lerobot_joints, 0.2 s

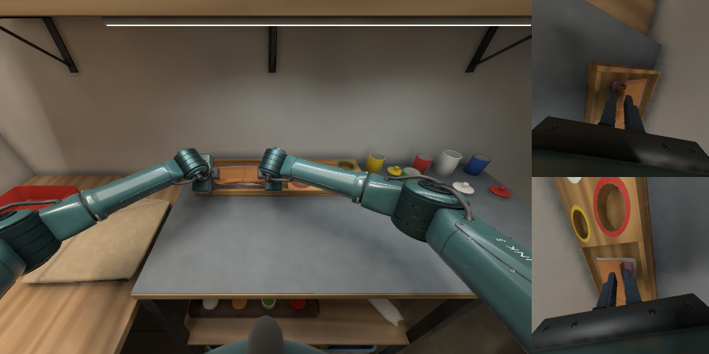R joints 74 10 -85 67 -144 66 157, 662 -23 47, 66 -2 -75, -75 -1 -66, 14. L joints 66 33 -73 81 -143 62 144, 662 183 45, 66 1 -75, 75 0 66, 14. Torso joints 400. Base. Head 0 38. Camera 116 0 481, 79 0 -61, 0 -100 0
{"right_j1.pos": 73.9, "right_j2.pos": 9.6, "right_j3.pos": -85.3, "right_j4.pos": 67.1, "right_j5.pos": -143.7, "right_j6.pos": 66.4, "right_j7.pos": 157.2, "right_grip.pos": 13, "left_j1.pos": 66.0, "left_j2.pos": 32.6, "left_j3.pos": -73.5, "left_j4.pos": 80.7, "left_j5.pos": -142.9, "left_j6.pos": 62.5, "left_j7.pos": 143.7, "left_grip.pos": 13, "t1.pos": 400.1, "forward.pos": 0.0, "left.pos": 0.0, "turn_left.pos": 0.0, "pan.pos": 0.0, "tilt.pos": 37.9}

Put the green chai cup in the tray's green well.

{"right_j1.pos": 73.9, "right_j2.pos": 9.6, "right_j3.pos": -85.3, "right_j4.pos": 67.1, "right_j5.pos": -143.6, "right_j6.pos": 66.5, "right_j7.pos": 157.2, "right_grip.pos": 13, "left_j1.pos": 66.0, "left_j2.pos": 32.5, "left_j3.pos": -73.5, "left_j4.pos": 80.6, "left_j5.pos": -143.0, "left_j6.pos": 62.5, "left_j7.pos": 143.7, "left_grip.pos": 13, "t1.pos": 400.1, "forward.pos": 0.0, "left.pos": -0.2, "turn_left.pos": 0.0, "pan.pos": 0.0, "tilt.pos": 37.9}
